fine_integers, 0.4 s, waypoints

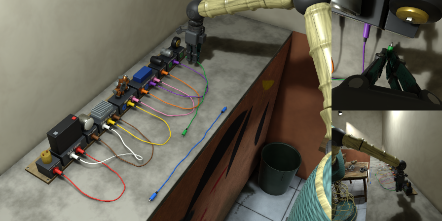R 727 -726 1068, 1 0 -100, -18 -98 0, 10. Base. Camera 285 649 2053, 28 -68 -67, -92 -39 0
72688,-72562,106756,31259,-2772,206,993,0,0,0

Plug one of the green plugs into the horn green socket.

72702,-72748,106610,31273,-2788,199,46,10,0,4
